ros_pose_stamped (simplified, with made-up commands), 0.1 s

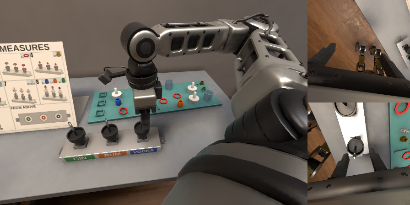R 298 -240 995, 0 0 -100, 79 -62 0, 51. L 452 251 1178, 0 0 -100, 0 -100 0, 110. Base. Head -47 41. Camera 98 -61 1283, 51 -56 -65, -74 -68 0
right_pose: {position: {x: 0.2978, y: -0.2401, z: 0.9949}, orientation: {x: 0.899, y: 0.438, z: -0.001, w: 0.001}}
right_gripper: {position: 0.0505}
left_pose: {position: {x: 0.4522, y: 0.2514, z: 1.1780}, orientation: {x: 1.000, y: 0.001, z: 0.000, w: 0.001}}
left_gripper: {position: 0.1100}
base: {forward: 0.0000, left: 0.0000, turn_left: 0.000}
head: {pan: -0.826, tilt: 0.709}

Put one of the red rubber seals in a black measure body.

right_pose: {position: {x: 0.2980, y: -0.2890, z: 1.0009}, orientation: {x: 0.899, y: 0.437, z: 0.000, w: 0.000}}
left_pose: {position: {x: 0.4519, y: 0.2507, z: 1.1784}, orientation: {x: 1.000, y: 0.000, z: 0.000, w: 0.000}}
base: {forward: -0.0002, left: 0.0000, turn_left: 0.000}
